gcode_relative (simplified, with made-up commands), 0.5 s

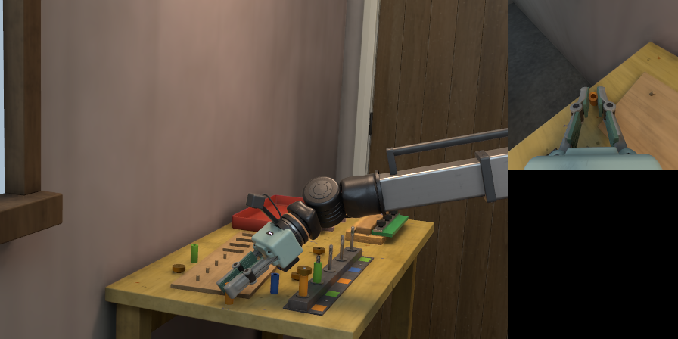R 895 295 808, 51 63 -58, 78 -63 0, 13. Camera 415 1450 1220, 35 -92 -17, -93 -37 4

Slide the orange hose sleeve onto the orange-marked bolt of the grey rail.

G91 G1 X-14.7 Y-26.1 Z30.8 A0.1 B0.0 C-1.5 S8.8
